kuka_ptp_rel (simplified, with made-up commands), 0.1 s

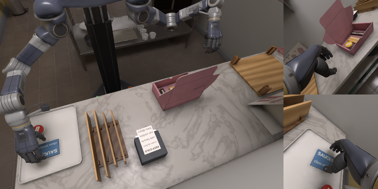R joints 68 62 -70 86 52 -68 11, 563 -390 880, 2 0 -100, 100 -4 2, 69, tips 14 5 125, 21 89 125, 4 89 125, -13 89 122, -28 91 109. L joints 103 65 -45 86 93 -97 -44, 329 540 1007, 16 -6 -99, -93 34 -17, 42, tips 15 -18 124, 21 -75 126, 4 -76 125, -13 -76 122, -27 -78 109. Torso joints 521. Base. Camera 858 -52 1567, -52 20 -83, 33 94 3

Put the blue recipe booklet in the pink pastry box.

R: PTP_REL {A1 0.23, A2 -0.56, A3 -0.25, A4 -0.14, A5 -0.31, A6 0.46, A7 -0.34}
R: GRIP(76.5)
R: SET_thumb({thumb_x 0.9, thumb_y -6.1, thumb_z 0.0})
R: SET_index({index_x 0.0, index_y 5.9, index_z 0.0})
R: SET_middle({middle_x 0.0, middle_y 5.8, middle_z 0.0})
R: SET_ring({ring_x 0.0, ring_y 5.8, ring_z 0.0})
R: SET_little({little_x -0.1, little_y 4.9, little_z -2.3})
